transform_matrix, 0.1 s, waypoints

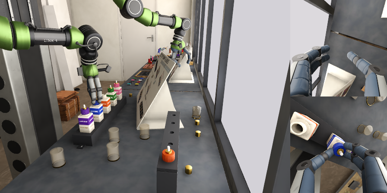R 212 -26 124, 16 -18 -97, 63 -74 24, 18, tips 0 -18 144, 12 19 146, -12 16 146. L 554 559 180, 34 -1 -94, -93 -17 -34, 40, tips 0 29 146, 12 -28 147, -12 -28 147. Base. Camera 550 -711 377, -18 93 -32, 98 18 -2
right matrix: 0.759 0.632 0.157 0.212 0.652 -0.736 -0.184 -0.026 -0.001 0.242 -0.970 0.124; gripper: 0.018; thumb: 0.000 -0.018 0.144; index: 0.012 0.019 0.146; middle: -0.012 0.016 0.146
left matrix: 0.154 -0.926 0.343 0.554 -0.986 -0.167 -0.008 0.559 0.065 -0.337 -0.939 0.180; gripper: 0.040; thumb: 0.000 0.029 0.146; index: 0.012 -0.028 0.147; middle: -0.012 -0.028 0.147
base: 0.000 0.000 0.000

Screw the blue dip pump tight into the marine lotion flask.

right matrix: 0.919 0.382 0.096 0.213 0.394 -0.893 -0.220 -0.026 0.001 0.240 -0.971 0.124; gripper: 0.004; thumb: 0.000 -0.004 0.139; index: 0.012 0.004 0.141; middle: -0.012 0.006 0.142
left matrix: 0.154 -0.926 0.343 0.553 -0.986 -0.167 -0.008 0.559 0.065 -0.337 -0.939 0.180; thumb: 0.000 0.029 0.145; index: 0.012 -0.029 0.147
base: 0.000 -0.001 0.000
